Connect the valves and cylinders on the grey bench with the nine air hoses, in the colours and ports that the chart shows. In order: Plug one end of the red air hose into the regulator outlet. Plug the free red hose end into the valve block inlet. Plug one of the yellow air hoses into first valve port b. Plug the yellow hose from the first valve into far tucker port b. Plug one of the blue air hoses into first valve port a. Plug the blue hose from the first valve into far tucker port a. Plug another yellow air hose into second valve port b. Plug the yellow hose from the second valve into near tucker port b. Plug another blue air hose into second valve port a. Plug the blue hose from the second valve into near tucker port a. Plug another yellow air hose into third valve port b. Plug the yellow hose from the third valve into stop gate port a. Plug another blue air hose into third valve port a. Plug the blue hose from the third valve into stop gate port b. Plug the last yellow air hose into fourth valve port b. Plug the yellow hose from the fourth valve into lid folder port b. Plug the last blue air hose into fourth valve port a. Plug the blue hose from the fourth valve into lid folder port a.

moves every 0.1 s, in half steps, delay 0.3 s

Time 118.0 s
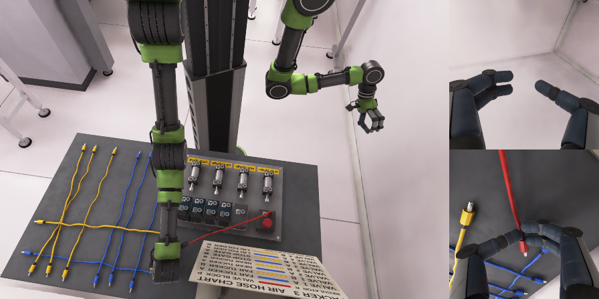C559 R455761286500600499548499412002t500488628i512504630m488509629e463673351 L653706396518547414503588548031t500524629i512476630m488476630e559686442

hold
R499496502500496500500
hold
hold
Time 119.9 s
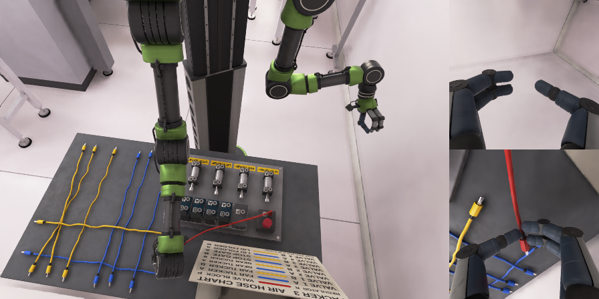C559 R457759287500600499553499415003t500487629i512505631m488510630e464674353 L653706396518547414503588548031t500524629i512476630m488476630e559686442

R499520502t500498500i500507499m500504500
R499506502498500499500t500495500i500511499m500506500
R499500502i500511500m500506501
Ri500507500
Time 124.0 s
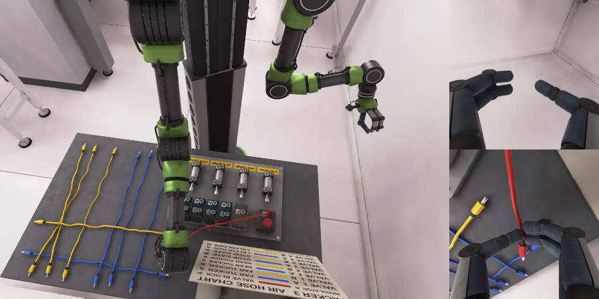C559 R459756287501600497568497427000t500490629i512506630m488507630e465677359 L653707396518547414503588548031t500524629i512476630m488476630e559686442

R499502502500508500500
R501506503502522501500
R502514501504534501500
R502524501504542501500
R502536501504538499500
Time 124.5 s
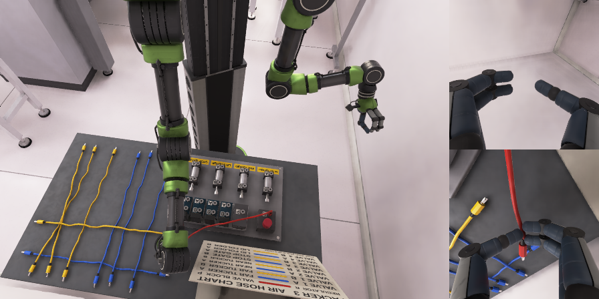C559 R459757287501600497566497425000t500490629i512506630m488507630e465677358 L653706396518547414503588548031t500524629i512476630m488476630e559686442

R502548501503526499500
R502546501t500514491i500490494m500490494
R499530502500506500500t500506495i500498497m500498497
R499512502t500496499i500507499m500507499
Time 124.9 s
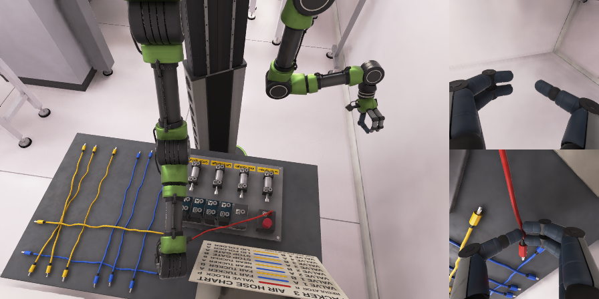C559 R459761287500600499549499413000t500490629i512506630m488507630e464674352 L653707396518547414503588548031t500524629i512476630m488476630e559686442

Rt500493500i500510500m500509500
Rt500492501i500510501m500509501
hold
Rt500498501i500502501m500502501
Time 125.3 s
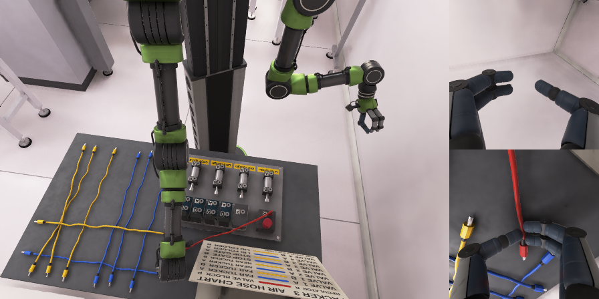C559 R459766287500600500546500411004t500488628i512510630m488510629e464672349 L653706396518547414503588548031t500524629i512476630m488476630e559686442

hold
Rt500498500i500502500m500502500
R497500501
R497502501
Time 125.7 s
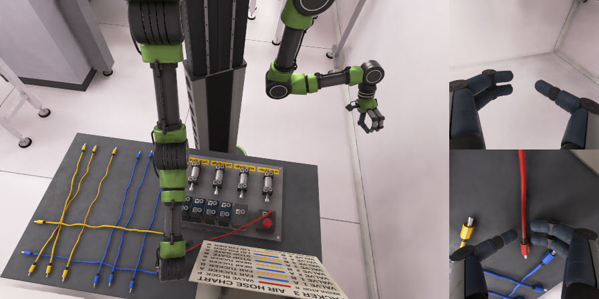C559 R459766287500600500546500411018t500482630i512517631m488517631e464672349 L653707396518547414503588548031t500524629i512476630m488476630e559686442

R497504501
Rt500505500i500495500m500495500
hold
Rt500505500i500495500m500495500
Rt500505500i500494500m500495500
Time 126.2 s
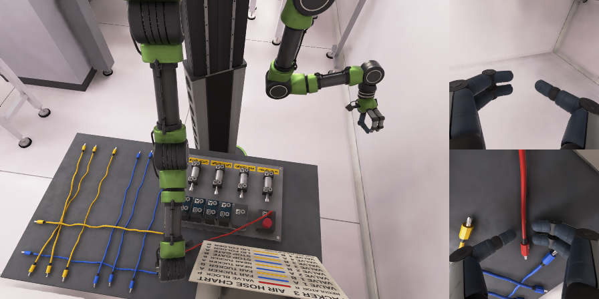C559 R459767287500600500546500411021t500481629i512519631m488518631e464672349 L653706396518547414503588548031t500524629i512476630m488476630e559686442

Rt500505500i500495500m500495500
Rt500505500i500495500m500495500
Rt500505500i500494500m500495500
Rt500505500i500494500m500495500
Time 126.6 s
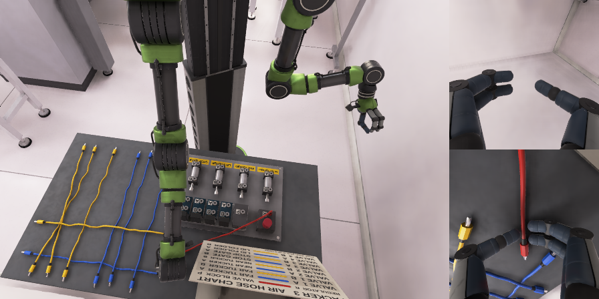C559 R459767287500600500546500411007t500487629i512512631m488512631e464672349 L653706396518547414503588548031t500524629i512476630m488476630e559686442

Rt500505500i500494500m500495500
Rt500501499i500493498m500500499
Ri500493498
Rt500506496i500495496m500496497
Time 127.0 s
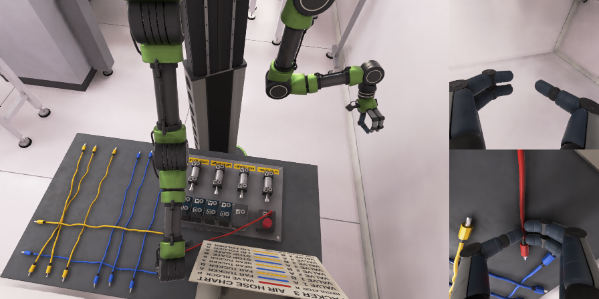C559 R459767287500600500546500411000t500490631i512508632m488508632e464672349 L653706396518547414503588548031t500524629i512476630m488476630e559686442

Rt500512493i500493495m500491496
Rt500510494i500494495m500492497
R499494502t500507496i500495497m500495498
R499486502t500507496m500495498
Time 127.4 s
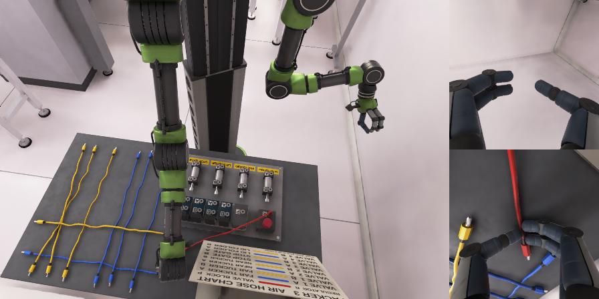C559 R459767287500600500546500411000t500491630i512506632m488508631e464672349 L653706396518547414503588548031t500524629i512476630m488476630e559686442

R499474502500498500500t500508495i500494496m500495497
R499462502498496499500m500494497
R499452502498478499500t500509495i500493496
R499446504494450500500t500510494m500493496
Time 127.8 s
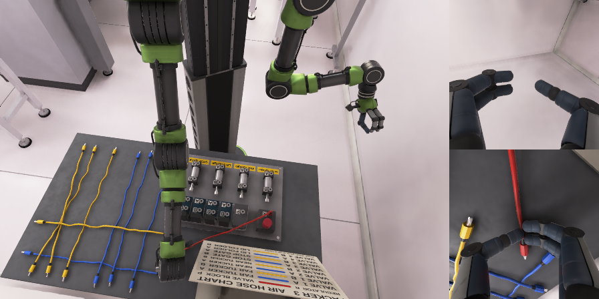C559 R459765287500600500546500411000t500491630i512506632m488507631e464672350 L653706396518547414503588548031t500524629i512476630m488476630e559686442

R499450502494440500500
R501466504t500510493i500492495
R499482504498478499500
Rt500507496i500494497m500495498
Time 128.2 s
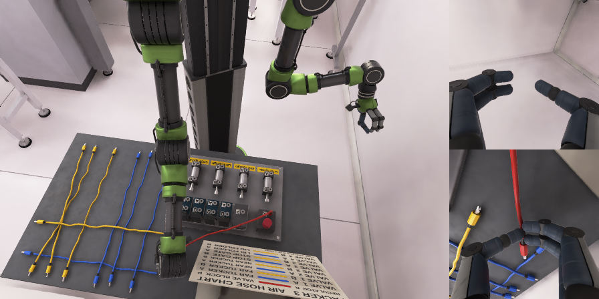C559 R459757287501600497563497422000t500491630i512506631m488507631e465677358 L653706396518547414503588548031t500524629i512476630m488476630e559686442

Rt500506496i500495497m500496498
Rt500506497i500496498
R499500502t500505497m500497498
hold
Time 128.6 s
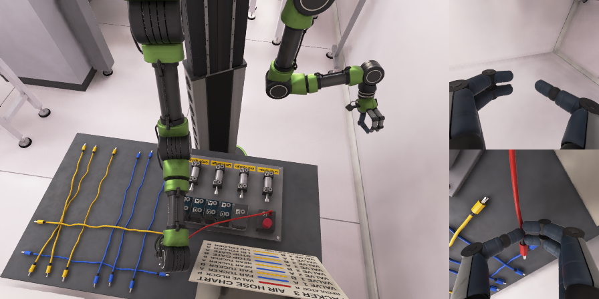C559 R459755287502600497570497429000t500491630i512506631m488507631e465678360 L653707396518547414503588548031t500524629i512476630m488476630e559686442

hold
hold
R501502484497512482500
R501502469494526467500
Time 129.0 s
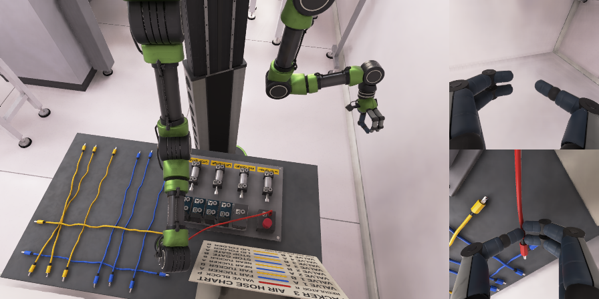C559 R459756287502600497570497428000t500491630i512507632m488507631e465678360 L653706396518547414503588548031t500524629i512476630m488476630e559686442

R502500459490538451500
R503494463488544446500
R504484474484546443500
R505472489482548444500
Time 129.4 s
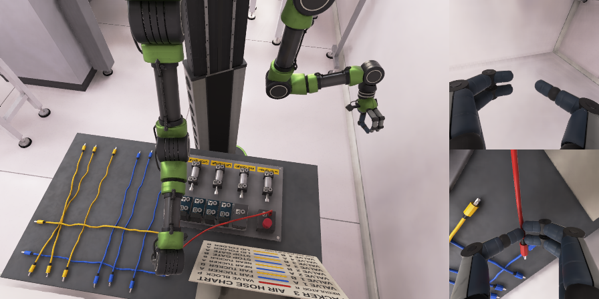C559 R460756284515599494561486422000t500491630i512507632m488507631e462676357 L653707396518547414503588548031t500524629i512476630m488476630e559686442

R508458515477548447500
R513442540472548449500
R518424569469548453500
R524410591468546456500
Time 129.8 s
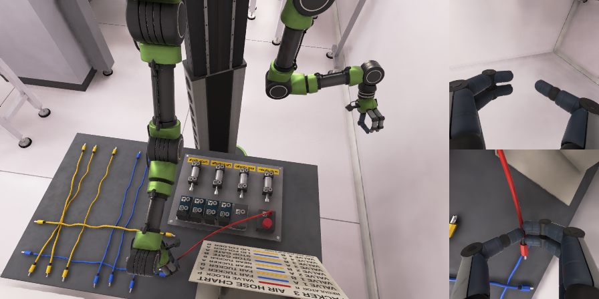C559 R461753280540589477530464412000t500491630i512507632m488507631e457678361 L653706396518547414503588548031t500524629i512476630m488476630e559686442

R524408598471540464500m500496498
R523418589477532472500t500506496i500495497
R515444559484520483500t500505497i500496497
hold
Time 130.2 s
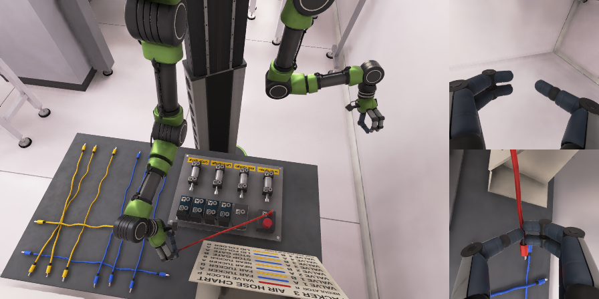C559 R464740291551572452497446416000t500491630i512507632m488507631e459685387 L653706396518547414503588548031t500524629i512476630m488476630e559686442

R503490511
hold
hold
hold
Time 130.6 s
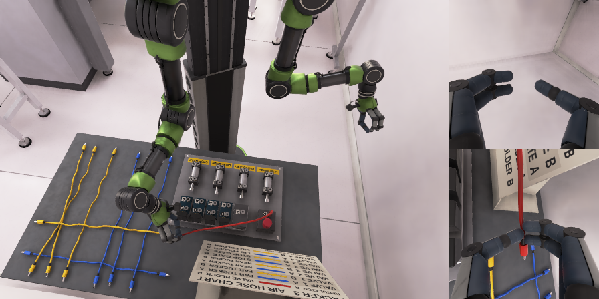C559 R467732298551564443485441421000t500491630i512507632m488507631e462686398 L653707396518547414503588548031t500524629i512476630m488476630e559686442

hold
hold
R499500504
hold
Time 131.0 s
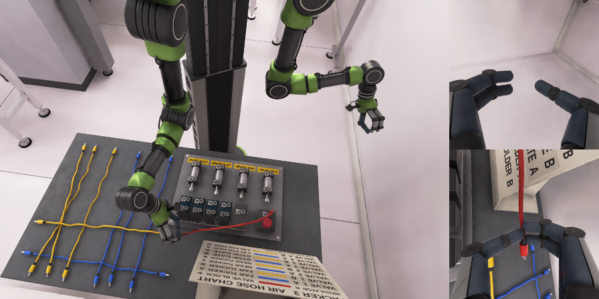C559 R467732298551564443485441421000t500491630i512507632m488507631e462686398 L653706396518547414503588548031t500524629i512476630m488476630e559686442

hold
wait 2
B498502500
B490509500
B479518500
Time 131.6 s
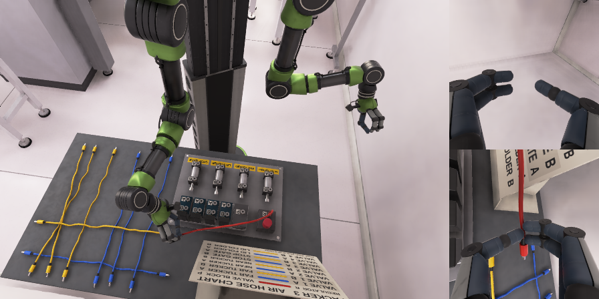C559 R466732299551564443485441421000t500491630i512507632m488507631e462686399 L653707396518547414503588548031t500524629i512476630m488476630e559686442

R501496509500500500500 B469528500
B461535500
R505492512 B454540500
B451543500
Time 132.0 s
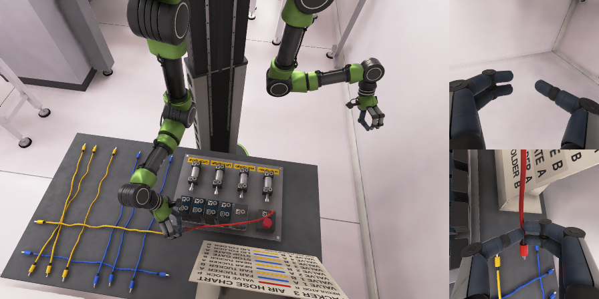C559 R469733307551564443485442420000t500491630i512507632m488507631e465686408 L655706404518548414503587549031t500524629i512476630m488476630e562686451

B452543500
B455540500
B461534500
B469527500
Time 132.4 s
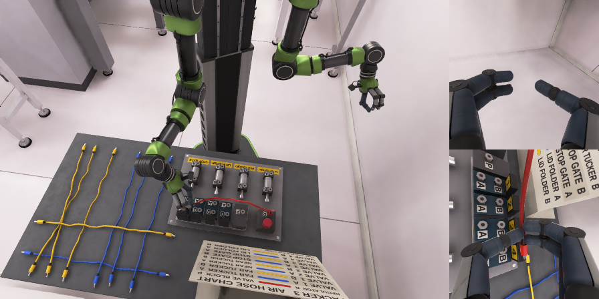C559 R478732333551564443485441421000t500491630i512507632m488507631e474686432 L665706430518547414503588548031t500524629i512476630m488476630e570686475

B480518500
B491508500
hold
hold
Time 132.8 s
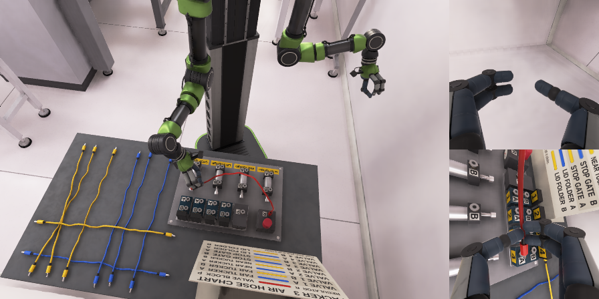C559 R484732350551564443485441421000t500491630i512507631m488507631e479686449 L670706448518547413502588548031t500524629i512476630m488476630e576686492

hold
hold
hold
hold
